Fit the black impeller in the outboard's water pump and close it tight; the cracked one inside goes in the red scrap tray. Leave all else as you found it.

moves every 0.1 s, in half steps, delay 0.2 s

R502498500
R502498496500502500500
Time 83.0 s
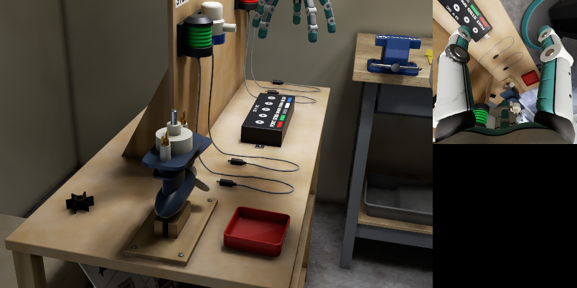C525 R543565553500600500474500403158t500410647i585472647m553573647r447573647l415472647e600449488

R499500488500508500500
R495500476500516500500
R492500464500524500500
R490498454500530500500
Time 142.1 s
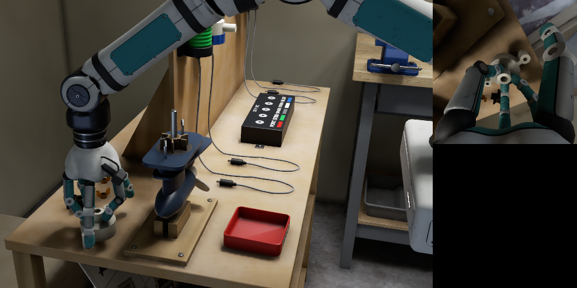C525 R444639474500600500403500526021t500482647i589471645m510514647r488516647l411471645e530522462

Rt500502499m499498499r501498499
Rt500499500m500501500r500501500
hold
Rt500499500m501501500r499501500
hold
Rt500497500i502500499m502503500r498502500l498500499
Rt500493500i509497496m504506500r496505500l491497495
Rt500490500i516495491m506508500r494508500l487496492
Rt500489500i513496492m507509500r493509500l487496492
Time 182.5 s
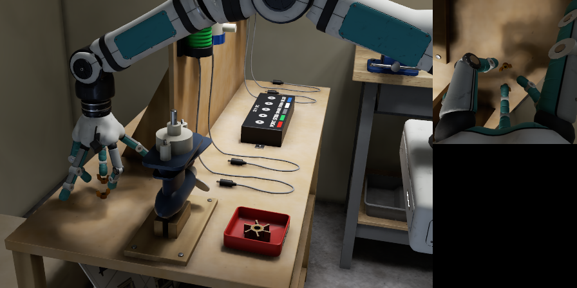C525 R441638508500600500430500571050t500467647i613463629m519527646r480527646l387463629e529533478

R502500500
hold
hold
hold
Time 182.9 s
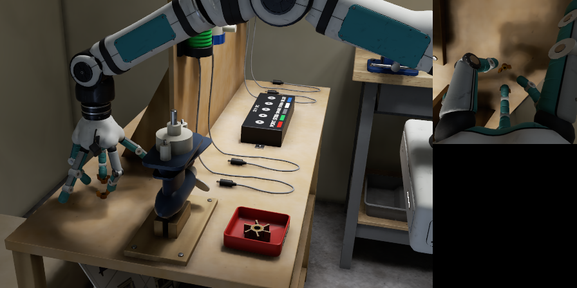C525 R440639508500600500430500572050t500467647i613463629m519527646r480527646l387463629e528534478

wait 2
R504510500500502500500t500503500m498497500r502498500
R504524500t500505500m497496500r503496500
R504532500t500505500
R502528500t500505500m497496500r503496500
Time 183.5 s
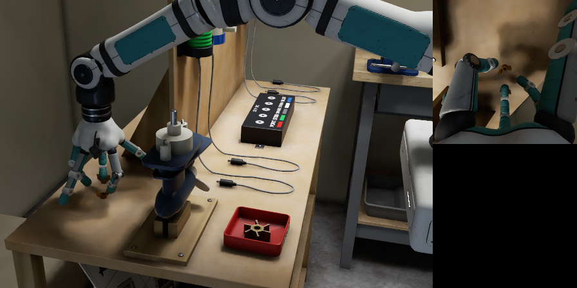C525 R441642508500600500431500572046t500469647i613463629m518525647r482525646l387463629e528535478

R502518500t500505500m497496500r503496500
R502510500t500505500m497496500r503496500
Rt500505500m497496500r503496500
Rt500505500m497496500r503496500
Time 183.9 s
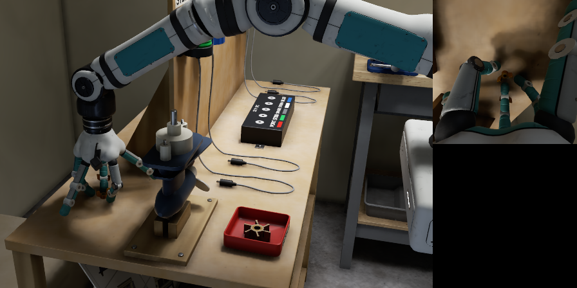C525 R440646508500600500431500572035t500475647i613463629m515521647r485521646l387463629e527538478

Rt500505500m497496500r503496500
Rt500505500m497496500r503496500
Rt500505500m497496500r503496500
Rt500505500m497496500r503496500
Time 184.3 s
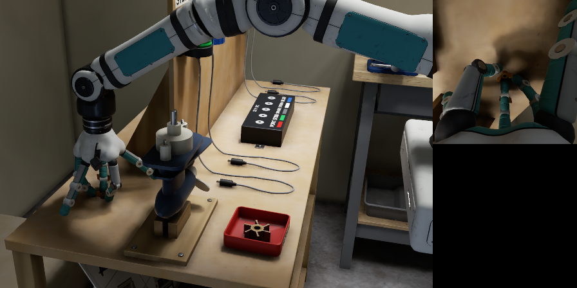C525 R440646508500600500431500572024t500481647i613463629m512517647r488517647l387463629e527538478

Rt500505500m497496500r503496500
Rt500505500m497496500r503496500
Rt500505500m497496500r503496500
Rt500505500m497496500r503496500
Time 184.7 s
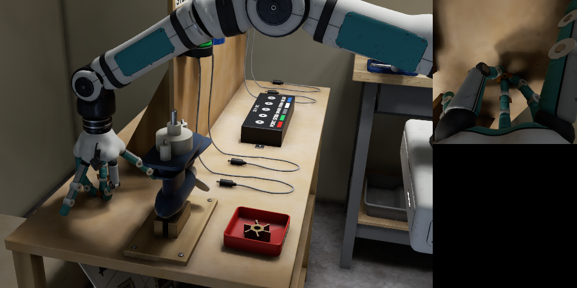C525 R440646508500600500431500572013t500487647i613463629m509512647r491512647l387463629e527538478

Rt500502499i499500501m499498499r501499499
Rt500504497i497501503m498497497r502497497l504501503
Ri495502504l505501504
Ri495502505l505502504
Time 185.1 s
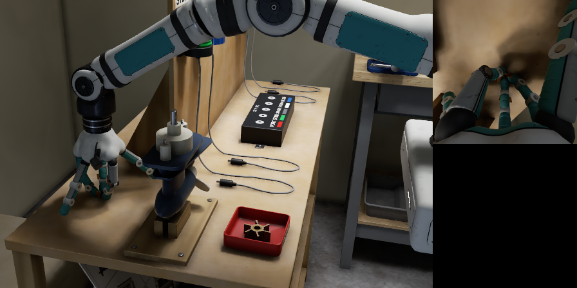C525 R440646508500600500431500572011t500488647i613463629m508512647r492511647l388464630e527538478

Ri496502504r502498499l504501503
Ri494502504m498497499l503501503
R502494502i497501502l503501503
R504482500
